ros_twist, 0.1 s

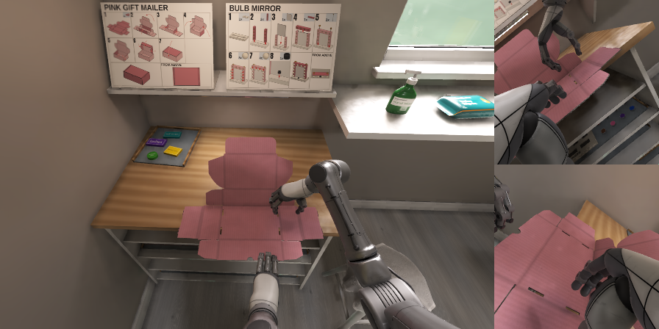R 578 -125 818, 0 2 -100, 10 100 2, 62, tips 12 11 133, 25 90 135, 6 90 135, -11 91 131. L 325 -53 774, 20 -2 -98, -98 9 -20, 104, tips 6 39 114, 25 -143 112, 7 -142 112, -11 -143 108. Base. Head 2 45. Camera 135 2 1491, 71 3 -71, 4 -100 0

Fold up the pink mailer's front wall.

right_twist: {linear: {x: -0.007, y: 0.237, z: -0.003}, angular: {x: -0.06, y: 0.01, z: 0.00}}
right_gripper: {position: 0.053}
right_thumb: {thumb_x: 0.001, thumb_y: 0.069, thumb_z: -0.009}
right_index: {index_x: -0.005, index_y: -0.032, index_z: 0.000}
right_middle: {middle_x: 0.000, middle_y: -0.016, middle_z: 0.000}
right_ring: {ring_x: 0.000, ring_y: 0.000, ring_z: 0.000}
left_twist: {linear: {x: -0.014, y: 0.023, z: 0.008}, angular: {x: 0.00, y: -0.04, z: -0.11}}
left_gripper: {position: 0.104}
left_thumb: {thumb_x: 0.000, thumb_y: 0.000, thumb_z: 0.000}
left_index: {index_x: 0.000, index_y: 0.000, index_z: 0.000}
left_middle: {middle_x: 0.000, middle_y: 0.000, middle_z: 0.000}
left_ring: {ring_x: 0.000, ring_y: 0.000, ring_z: 0.000}
cmd_vel: {linear: {x: 0.000, y: 0.000}, angular: {z: 0.00}}
head: {pan: 0.00, tilt: 0.00}
